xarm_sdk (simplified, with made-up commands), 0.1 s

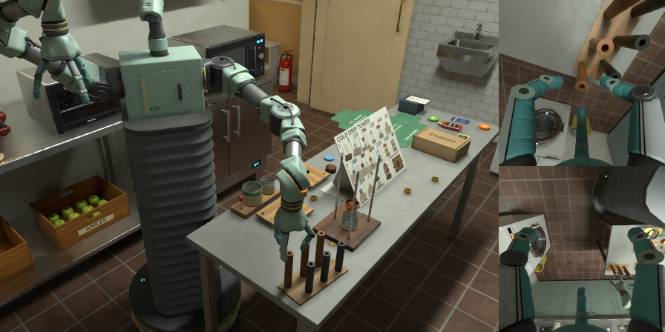R 365 -268 606, 0 0 -100, 0 100 0, 142, tips 0 -82 147, 71 41 147, -71 41 147. L 652 264 164, 0 0 -100, 16 99 0, 63, tips 0 40 146, 34 -20 146, -34 -20 147. Base. Camera 1528 -109 1001, -83 24 -51, 28 96 -1
right.set_servo_cartesian([364.7, -268.4, 606.2, 179.8, 0.0, -180.0])
right.set_gripper_position(850)
right.move_thumb(0.0, -81.8, 146.7)
right.move_index(70.7, 40.8, 146.7)
right.move_middle(-70.7, 40.8, 146.7)
left.set_servo_cartesian([651.6, 264.3, 164.1, 179.8, -0.1, 170.9])
left.set_gripper_position(379)
left.move_thumb(0.0, 39.6, 146.4)
left.move_index(34.3, -19.8, 146.2)
left.move_middle(-34.4, -20.2, 146.8)
base.move(0.0, 0.0, 0.0)

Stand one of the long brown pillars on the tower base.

right.set_servo_cartesian([364.7, -268.2, 606.2, 179.9, 0.0, -180.0])
left.set_servo_cartesian([651.0, 265.4, 163.6, 179.8, -0.1, 170.9])
left.set_gripper_position(381)
left.move_thumb(0.0, 39.2, 146.3)
left.move_index(34.2, -19.6, 146.2)
left.move_middle(-34.6, -20.5, 146.7)
